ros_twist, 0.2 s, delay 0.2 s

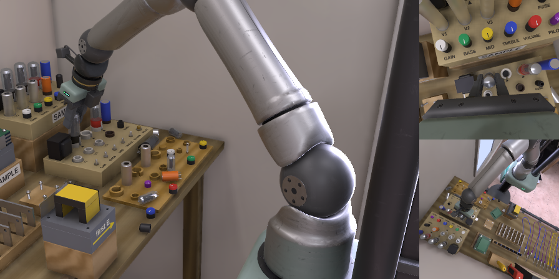R 675 -255 110, 40 -6 -91, -15 -99 0, 26. Camera -54 745 660, 31 -84 -44, -93 -36 3

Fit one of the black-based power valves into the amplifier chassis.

twist: {linear: {x: 0.000, y: 0.001, z: 0.000}, angular: {x: 0.00, y: 0.00, z: 0.00}}
gripper: {position: 0.041}
